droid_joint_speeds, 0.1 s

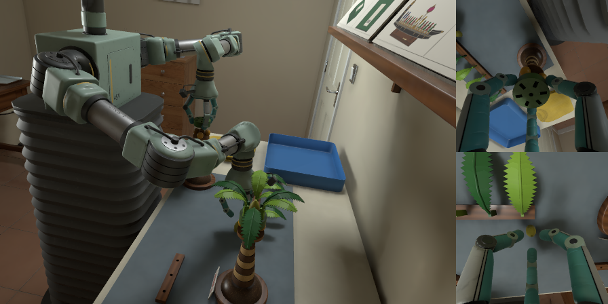R joints 73 25 -88 93 -147 108 -27, 521 -118 71, 8 -9 -99, -48 -88 4, 32, tips 0 -24 146, 20 12 146, -21 12 146. L joints 99 34 -88 136 -115 109 -116, 334 117 250, 0 0 -100, -100 5 0, 54, tips 0 34 146, 31 -18 146, -30 -18 146. Torso joints 430. Base. Camera 570 -909 648, -12 89 -43, 98 18 10

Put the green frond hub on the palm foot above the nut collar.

[0.00, 0.00, 0.00, 0.01, 0.00, 0.00, 0.00, 0.78, 0.000, 0.000, 0.000, 0.000, 0.000, 0.000, 0.000, 0.000, 0.000, -0.01, 0.00, -0.02, 0.00, -0.02, -0.01, 0.01, 0.72, 0.000, 0.011, 0.000, 0.029, -0.019, -0.001, -0.030, -0.011, 0.010, 0.000, 0.000, 0.000, 0.00]
